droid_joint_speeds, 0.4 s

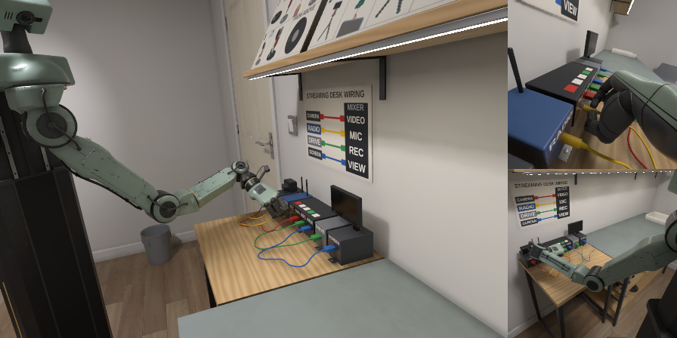R joints -66 34 70 -56 -95 108, 526 508 35, 46 16 -87, 67 -71 23, 0, tips 23 42 128, 25 67 131, 8 54 76, -13 51 67. Torso joints 556. Base. Camera 939 -498 504, -45 86 -24, 89 44 -10

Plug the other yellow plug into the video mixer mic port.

[0.00, 0.04, -0.07, 0.00, 0.00, 0.03, 1.00, 0.000, 0.000, 0.000, 0.000, -0.002, 0.000, 0.000, 0.000, 0.000, 0.000, 0.000, 0.000, 0.000, 0.000, 0.000, 0.000]
